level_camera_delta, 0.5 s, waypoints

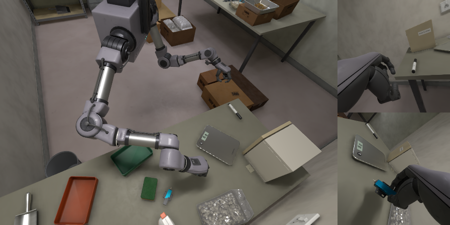R 189 758 202, 28 93 -23, 92 -19 35, 12, tips 15 32 124, 22 60 124, 5 58 125, -12 43 56, -28 40 50. L 437 785 820, 17 87 -46, -79 40 46, 11, tips 16 -28 109, 22 -65 110, 5 -43 75, -11 -40 66, -27 -38 60. Base. Camera 871, 5 82 57, 100 -7 0

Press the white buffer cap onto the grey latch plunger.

R500498500500500499488t502525490i499490497m500484492r500500500l500500500 L501501500500500500500t500500500i500500500m500500499r500500500l500500500 B500500500
